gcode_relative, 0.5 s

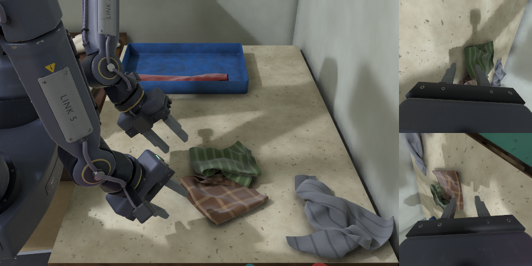R 408 -163 54, 54 30 -78, -70 -36 -62, 44. L 424 18 57, 61 -8 -79, 78 -13 61, 44. Base. Camera 398 -712 611, 9 80 -59, 99 -11 0

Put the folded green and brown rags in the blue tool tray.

T1 G91 G1 X22.2 Y14.8 Z5.6 A-1.3 B9.4 C0.5 S44.0
T2 G91 G1 X21.1 Y-2.2 Z5.8 A-1.3 B12.3 C1.1 S54.5
